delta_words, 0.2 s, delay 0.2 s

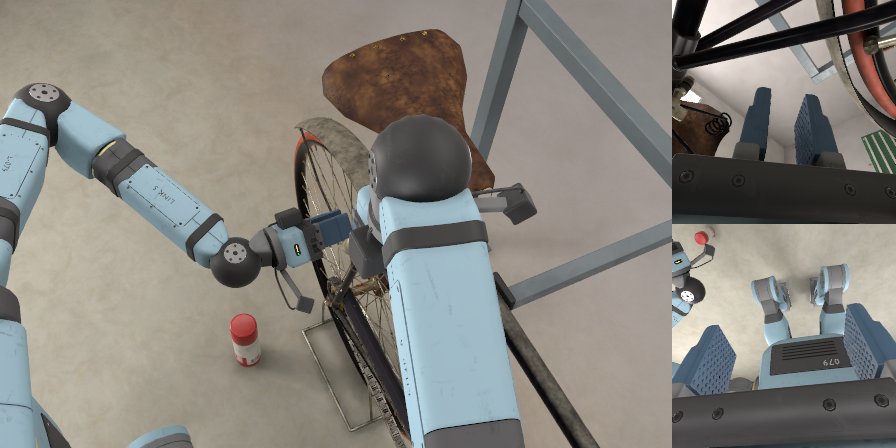R 74 605 347, 0 100 0, 42 0 -91, 94. L 30 958 649, 91 0 42, -31 67 67, 24. Camera 1751, 2 83 56, 100 -3 0

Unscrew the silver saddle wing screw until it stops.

R right 0 L right 7 up 51 near 19 tipnear 16 tipright 8 open 9
